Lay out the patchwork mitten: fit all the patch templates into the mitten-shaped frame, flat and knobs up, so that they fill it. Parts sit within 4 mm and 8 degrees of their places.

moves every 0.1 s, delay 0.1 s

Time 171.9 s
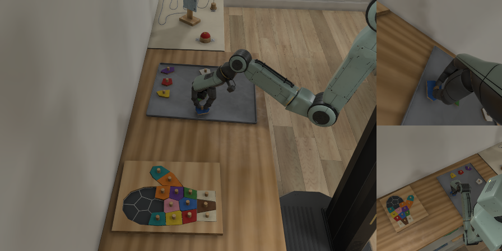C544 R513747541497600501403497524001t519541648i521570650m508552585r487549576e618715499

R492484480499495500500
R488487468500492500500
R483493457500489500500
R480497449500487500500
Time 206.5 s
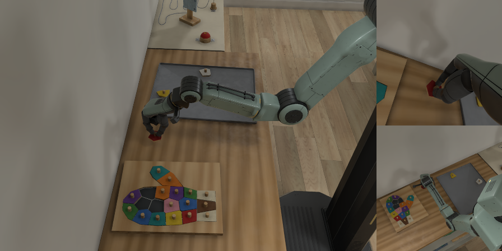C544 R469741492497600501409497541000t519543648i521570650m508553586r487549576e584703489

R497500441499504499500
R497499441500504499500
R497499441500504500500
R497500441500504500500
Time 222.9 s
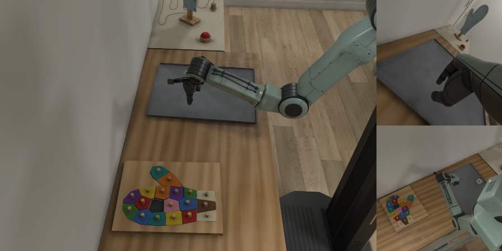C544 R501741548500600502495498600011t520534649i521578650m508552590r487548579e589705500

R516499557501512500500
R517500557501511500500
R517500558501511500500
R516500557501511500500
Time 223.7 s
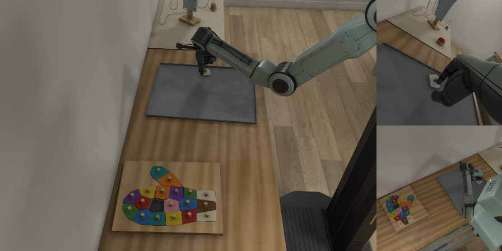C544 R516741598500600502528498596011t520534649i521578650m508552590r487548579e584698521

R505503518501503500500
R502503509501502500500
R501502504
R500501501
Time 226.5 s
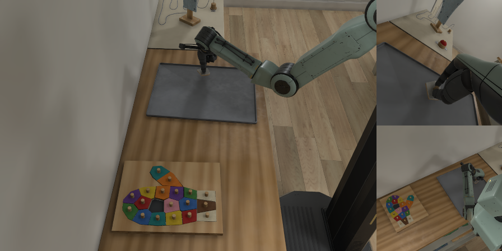C544 R516741595500600503516497599001t519541648i521569651m508552586r487548576e587700520

R486500439499473500500
R486500438499472500500
R485501437499472500500
R485501437499472500500
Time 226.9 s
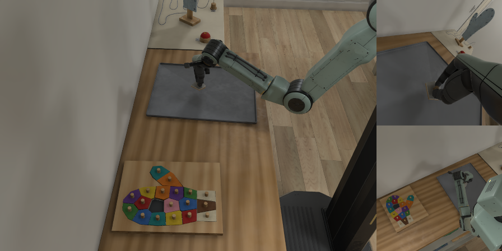C544 R510741568500600503474497597001t519541648i521569651m508552586r487548576e597708507

R485501437499472500500
R485500437499472500500
R486500437499472500500
R486501437499472500500
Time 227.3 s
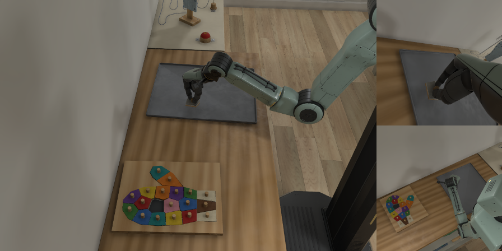C544 R503741540499600503437497578001t519541648i521569651m508552586r487548576e604712498

R485501437498472501500
R485500437498472501500
R485500437499471500500
R485500437499472500500
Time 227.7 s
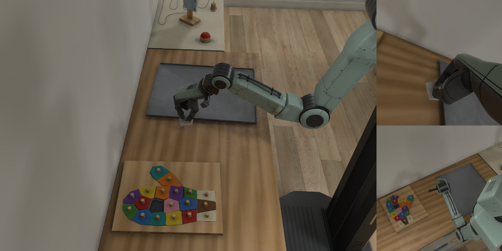C544 R497741516498600502413497549001t519541648i521569651m508552586r487548576e607713494

R484500438498472500500
R485500438498472500500
R485500437498472500500
R485500437498472501500
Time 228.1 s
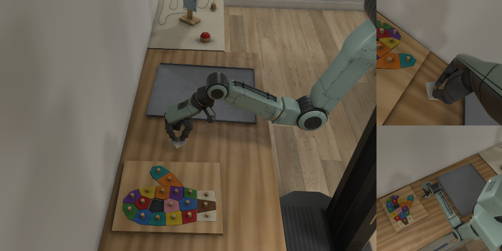C544 R489741485498600501400498503001t519541648i521569651m508552586r487548576e602712490

R485500437499472501500
R485500436499472500500
R484499437498472500500
R485499438498472500500
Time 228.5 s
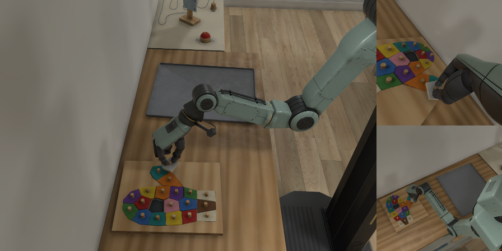C544 R482741458498600500408499461001t519541648i521569651m508552586r487548576e593708485

R486500441499474500500
R487502446499476501500
R489504455498480501500
R492506466498485500500
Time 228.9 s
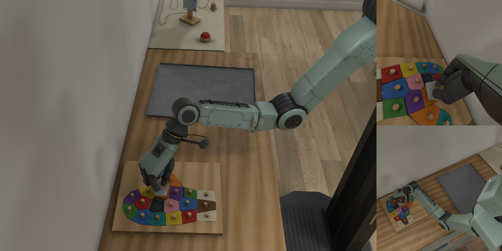C544 R475742433499600499429499429001t519541648i521569651m508552586r487548576e579699478

R495507479499491500500
R497508489499495500500
R499506495
R500504499
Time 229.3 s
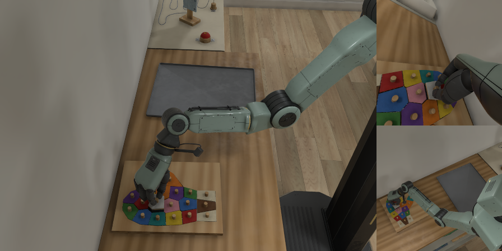C544 R473745425500600498439498421001t519541648i521569651m508552586r487548576e572693474

R500502500
hold
hold
R500500500500500505500
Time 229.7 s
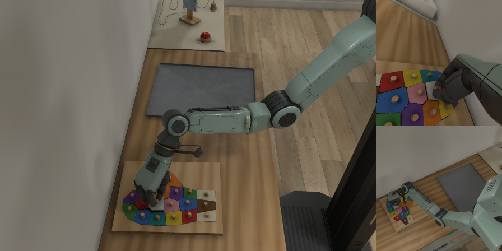C544 R473746425499600498439498421001t519541648i521569651m508552586r487548576e572693474

R501500500500500509500
R502501500500500509500
R501501500500500507500
R500503499500500504500
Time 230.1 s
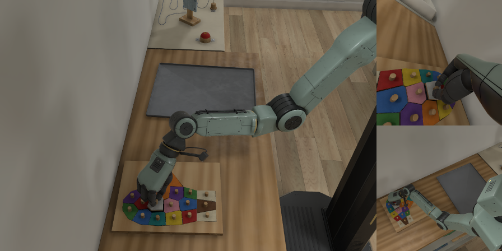C544 R473746425488599498439491421001t519541648i521569651m508552586r487548576e577697474

R500505499
R501504499
R502502499500500498500
R501502500499500495500
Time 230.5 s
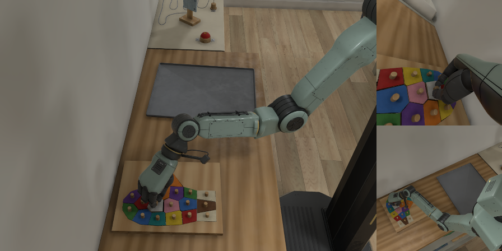C544 R473747424486599498439490421001t519541649i521569651m508552586r487548576e579699475

R498502500499500492500
R497503501500500492500
R497504501500500495500t501502500
R499504501500500497500t500502500i500499500
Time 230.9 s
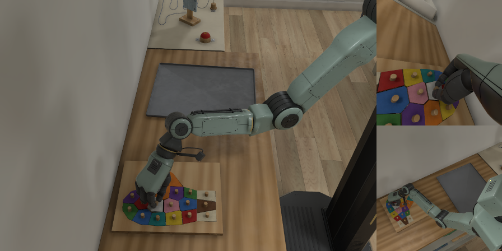C544 R473748424496600497439495421001t519540649i522568651m508552586r487548576e574695474

R500505501t500501499i500501500
Rt500500499i500502500
Ri500503500
Rt500499500
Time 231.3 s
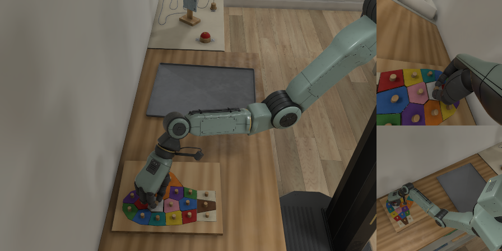C544 R473748424497600497439496421002t519539648i522568650m508552586r487548576e572694474

R500503501t500497500i499505500
Rt500496500i499507500
Rt500498500i498507501
R500502500t500499500i498508501
R500496500t500496500i498513501m500500502r500500502
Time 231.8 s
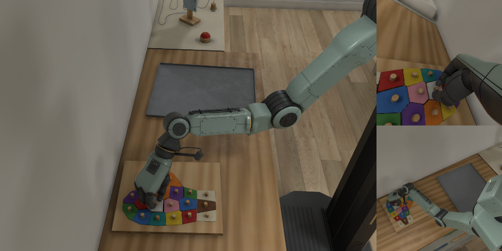C544 R473748425498600497439496421006t519536648i521571649m508552586r487548576e572694474

R500489500i498513500
R500480502500502500500t500499500i499504500m500500503r500500502
R501472505501506499500t500499501i500499500r500500502
R505468513502514498500t501496501i500501500
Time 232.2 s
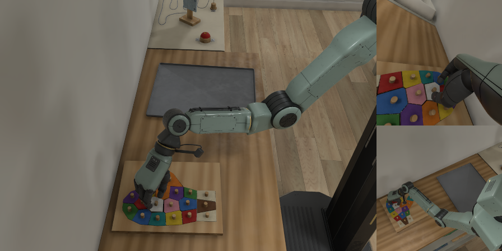C544 R473743425497600497438496422016t519533648i520583650m508552588r487548578e573694474

R507466519503522497500t501492500i500505499
R509469525504529495500t501490500i500508500m499500501
R510472529504534493500t500489500i499510500
R511478532504537492500t500489500i500511500
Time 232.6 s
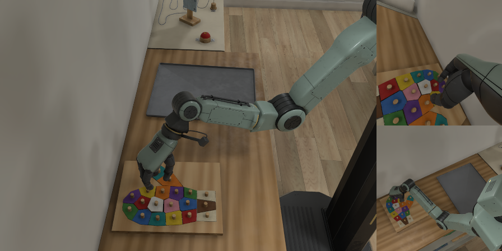C544 R476729433502600501416502445024t520526649i520586650m508552589r487548580e577697474

R511484534504539491500t500488500i500511500
R510492533502537492500t500488500i500511500
R509497530501533493500t500488500i500511500
R508500524501527494500t500489500i500511500
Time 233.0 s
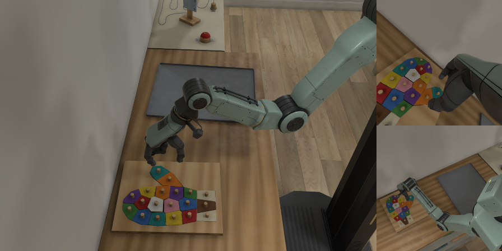C544 R482722447514599498401514499045t520512649i520600650m507552590r487548580e578698474

R506500517501520495500t500489500i500511500
R504500510501512496500t500489500i500511500
R501500505501505498500t500489499i500510499
R500500502t500490498i500510498
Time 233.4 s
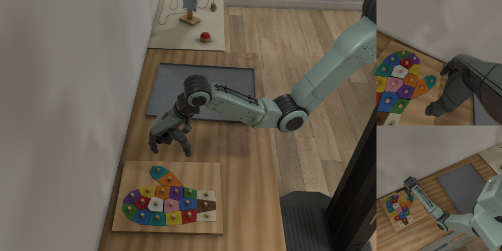C544 R485722455520598493407521530067t519498649i520615650m507552590r487548580e578698474

Rt500493498
R501500500500500500500
Rt500498500
hold
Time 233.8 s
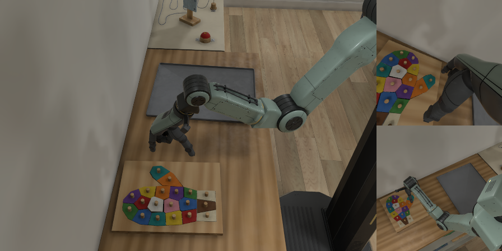C544 R485722456520598493407521531082t519488647i519625648m507552590r487548580e578698474

hold
hold
R499500500t500501501i500494502
R499501499500501500500t500504501i500490501
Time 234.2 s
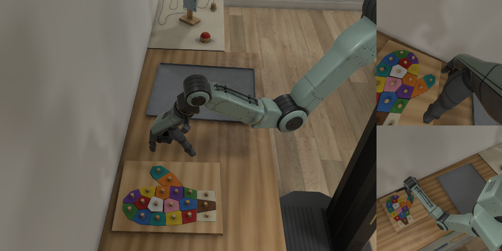C544 R485722456520598493407521531083t519487647i519625648m507552590r487548580e578698474

R499503496500501501500t500508501i500488501
R499504493501501503500t500510501i500489500
R498505491501501504500t500510500i500490500
R498506490501501504500t500510500i500490500
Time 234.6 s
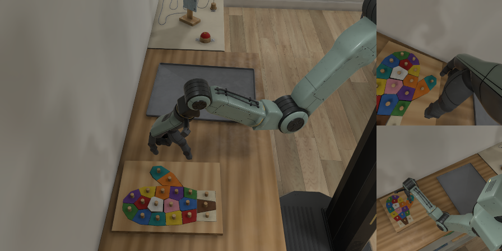C544 R485723453517598494407518533066t520496649i520610650m507552590r487548580e578698473

R497507489501501504500t500511500i500489500
R497507489501502504500t500511500i500489500
R497507490501502504500t500511500i500489500
R498507489501502504500t500510500i500489500
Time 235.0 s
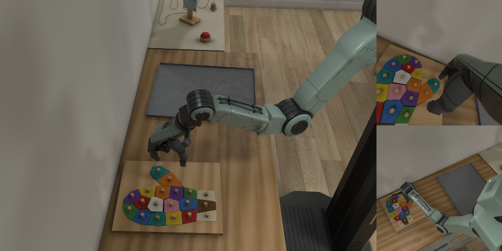C544 R483726449511599495407512535045t520510649i520596650m507552590r487548580e581699471

R498507489501502504500t500510500i500489500
R498507489501501504500t500510500i501489500
R498507489501501504500t500510500i501490500
R497507489501502504500t500510500i500495500
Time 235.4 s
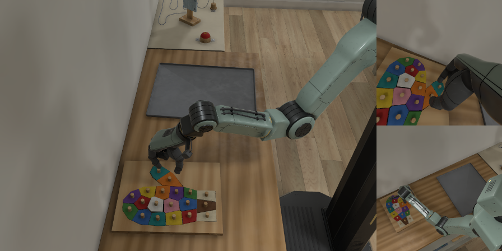C544 R481730444506600497408506538027t519522649i520583650m508552590r487548580e583700469

R497507489501502504500t500510500i500496500
R497506489501501504500t500501499i500497499m500500499r500500499
R497507489501501504500t500500499i500496499m500500498r500500498
R498507489501502504500t500502500i500499500m501500500r499500500
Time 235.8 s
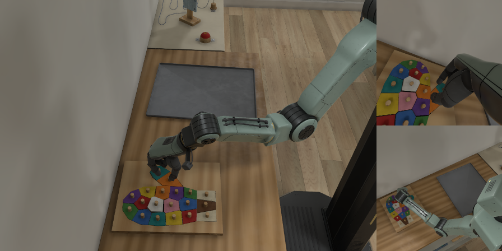C544 R480732440500600498408501540015t520531649i521578650m508552589r487548580e584700467

R498507490501502504500m500500501r500500501
R497507489501501504500
R497507489501501504500i500498500
R497506489501502504500t500501500m500500498r500500498
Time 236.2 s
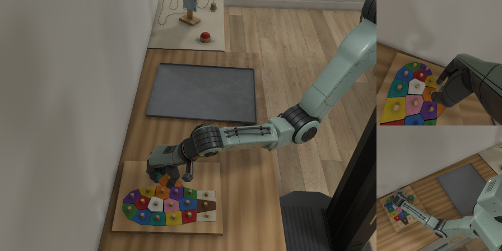C544 R478736434494600501409494542013t520533649i521578650m508552589r487548580e585700464

R498507489501502504500t500501500i500499500m500501500r500500499
R498507489502502504500t500502500i500502500m500500501r500500501
R497507489502502504500r500500501
R497507489501501504500
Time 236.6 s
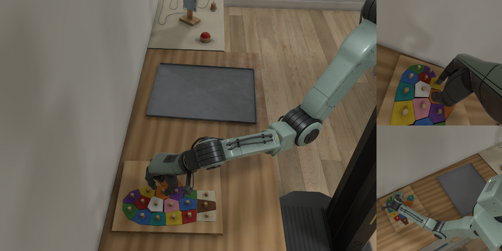C544 R477739429488599503411488545012t520534649i521577650m508552590r487548580e586700461

R498507491501501504500
R498506492501501503500
R498504493501501502500
R499502495501501502500
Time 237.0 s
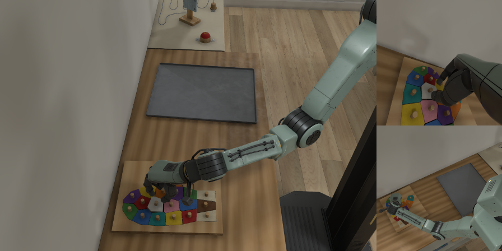C544 R475742426484598506413483546011t520535649i521578650m508552590r487548580e586699459

R500501497
R500501499
hold
hold
hold
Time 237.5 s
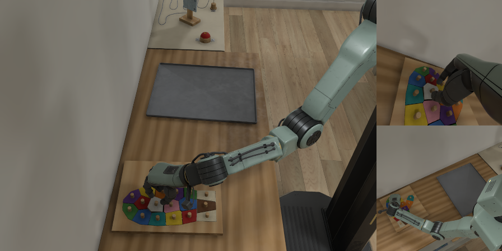C544 R475742425482598506413481546011t520535649i521578650m508552590r487548580e586698457

R499502501499500500500
R498504501499500499500t500502500i500499500
R498506501t500505500i500496500
R499508501i500492500
R499509501t499505500i500496500
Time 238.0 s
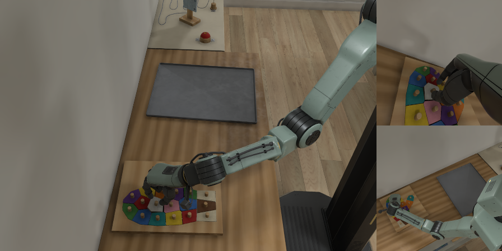C544 R474744425483598505413482546009t520537649i521577650m508552590r487548580e585698458

R499508500t499504500i500495500
R499506500t500504500i501496500
R500505501t500502499i500497499m500500498r500500499
Rm500500497r500500498
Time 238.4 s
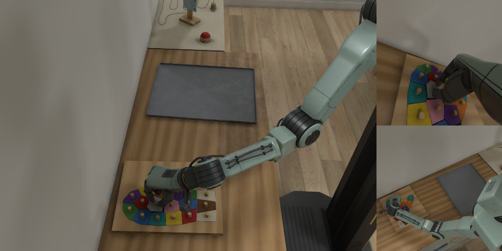C544 R474748425483598505413482546001t519541649i521570650m508552590r487548580e585698458

R500501500t500503499i500497499m500500497r500500497
R500501500m500500497
hold
Ri500498500
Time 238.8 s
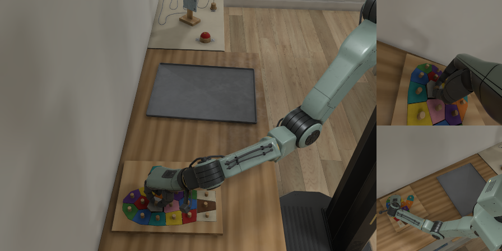C544 R474748425483598505413482546000t519542648i521569650m508552586r487549577e585698458

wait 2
R500500500
R501499500499499499500
R502499499499498498500
R501500500500498498500
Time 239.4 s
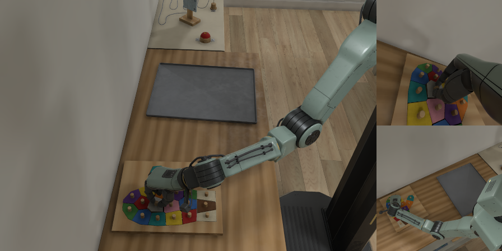C544 R474748425484599504413484546000t519542649i521570651m508552586r487548577e585698458

R501500500500498498500
R500500500500499498500
R499501500499500496500
R498501500498500494500
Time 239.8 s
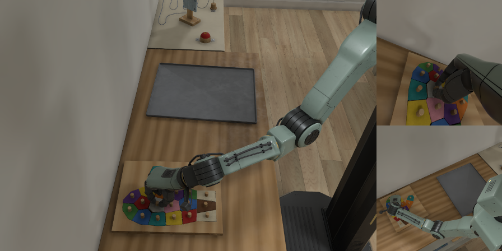C544 R475748425487599504411487544000t519542649i521570651m508552586r487548577e585698458

R497501501498500494500
R497501500499500494500t500502500r500500499
Rt500501500i500499500r500500499
R499501500t500499500i500501500r500500501
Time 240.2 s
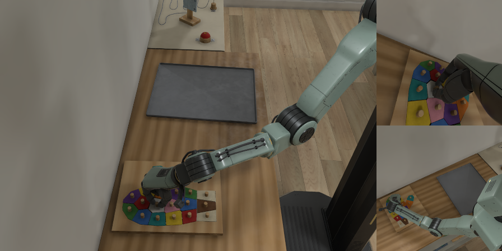C544 R474749425496600502410496544000t519542649i521570651m508552586r487549576e580695458

Rr500500501
Rt500499500i500501500
Rt500498500i500502500
Rt500496500i499503500
Rt500495500
